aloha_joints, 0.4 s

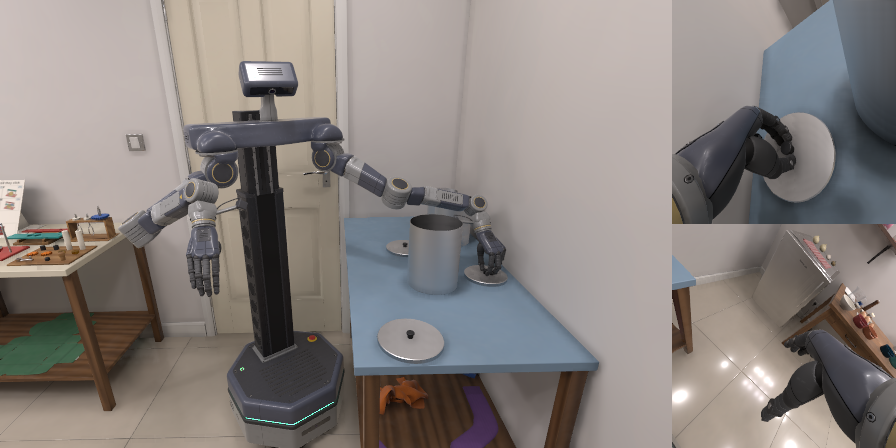R joints 96 59 -82 132 43 -89 43, 373 -341 944, 0 0 -100, 94 -34 0, 96, tips 15 -12 123, 21 106 124, 4 106 125, -13 107 122, -28 104 102. L joints 32 68 72 24 -27 -69 -83, 586 542 788, 0 0 -100, -96 29 0, 21, tips 15 -29 124, 24 -64 125, 6 -65 125, -10 -40 66, -21 -39 60. Torso joints 552. Base. Camera 1241 -540 1378, -78 53 -33, 56 82 -3
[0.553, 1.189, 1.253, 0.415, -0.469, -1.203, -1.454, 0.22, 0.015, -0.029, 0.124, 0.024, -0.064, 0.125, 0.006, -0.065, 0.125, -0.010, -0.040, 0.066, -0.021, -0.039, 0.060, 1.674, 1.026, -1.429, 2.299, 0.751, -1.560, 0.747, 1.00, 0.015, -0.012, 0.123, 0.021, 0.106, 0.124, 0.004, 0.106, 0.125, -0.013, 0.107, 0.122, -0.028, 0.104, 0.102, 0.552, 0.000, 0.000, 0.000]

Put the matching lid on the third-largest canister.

[0.542, 1.192, 1.253, 0.438, -0.467, -1.217, -1.453, 0.01, 0.016, -0.037, 0.123, 0.023, -0.058, 0.125, 0.006, -0.060, 0.124, -0.010, -0.040, 0.065, -0.021, -0.039, 0.059, 1.675, 1.026, -1.429, 2.299, 0.751, -1.560, 0.746, 1.00, 0.015, -0.012, 0.123, 0.021, 0.106, 0.124, 0.004, 0.106, 0.125, -0.013, 0.107, 0.122, -0.028, 0.104, 0.102, 0.552, 0.000, 0.000, 0.000]
